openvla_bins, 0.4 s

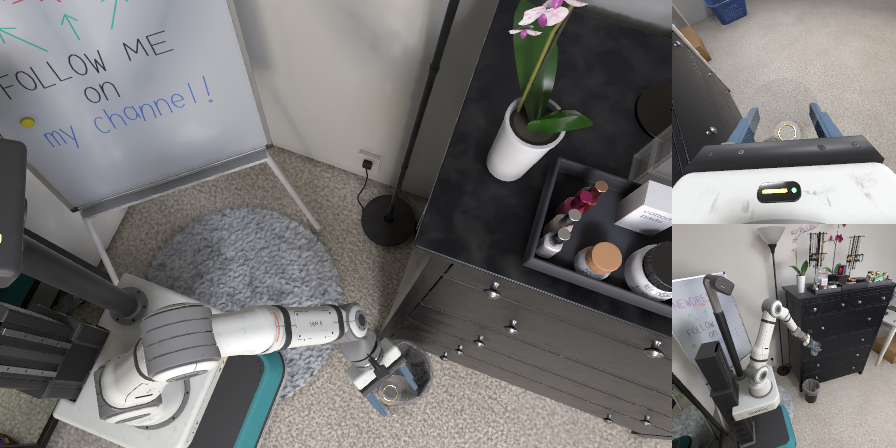R 126 358 1169, 49 76 43, -77 61 -19, 73. Camera 2151, 1 -31 -95

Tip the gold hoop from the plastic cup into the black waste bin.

128 137 155 128 128 128 158
